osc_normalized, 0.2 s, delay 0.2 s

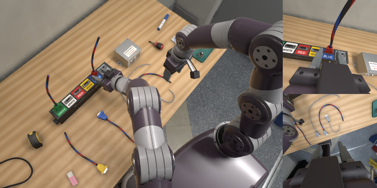R 387 -209 302, 0 0 -100, 0 -100 0, 54. L 631 -19 139, 84 16 -52, 18 -98 -1, 44. Camera 185 221 1065, 25 -33 -91, -64 -76 10

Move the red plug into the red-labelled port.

[0.001, 0.002, 0.000, 0.000, 0.000, 0.000, -0.15, 0.000, 0.000, 0.000, 0.000, 0.000, 0.000, 0.05]
